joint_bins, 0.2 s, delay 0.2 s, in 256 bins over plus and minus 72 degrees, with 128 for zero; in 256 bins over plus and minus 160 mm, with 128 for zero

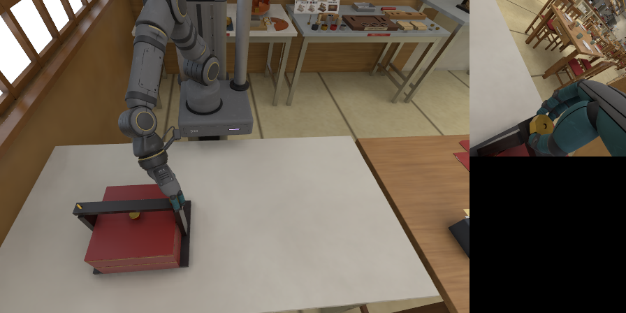R joints 40 23 24 102 30 34 -68, 529 -78 214, -1 0 -100, 90 44 -1, 21, tips 12 20 104, 20 53 105, 5 55 105. Torso joints 593. Base. Camera 840 23 754, -63 9 -77, 10 99 4

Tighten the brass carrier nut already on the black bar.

85 127 90 130 90 125 196 20 128 128 128 128 128 128 128 128 128 128 128 128 128
